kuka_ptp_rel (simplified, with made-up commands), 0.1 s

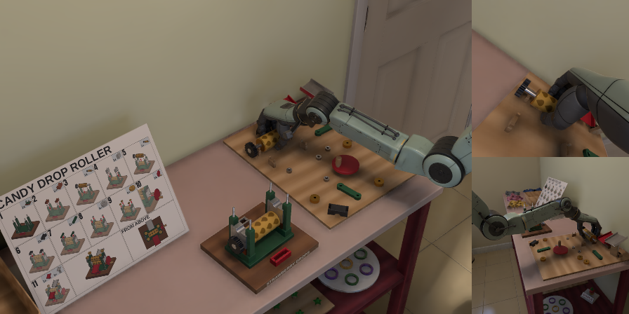R joints -8 26 73 -16 -52 21, 797 66 38, 20 -3 -98, 97 -16 20, 36, tips 20 29 148, 27 84 150, 5 84 150, -16 85 146. Torso joints 719. Base. Camera -197 1321 1358, 51 -56 -66, -74 -67 0

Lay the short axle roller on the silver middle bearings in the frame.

PTP_REL {A1 -0.07, A2 -0.03, A3 0.12, A4 -0.05, A5 -0.10, A6 0.06}
GRIP(19.8)
SET_thumb({thumb_x 0.1, thumb_y 2.1, thumb_z -0.3})
SET_index({index_x 0.7, index_y -2.1, index_z -0.1})
SET_middle({middle_x 0.1, middle_y -2.1, middle_z 0.8})
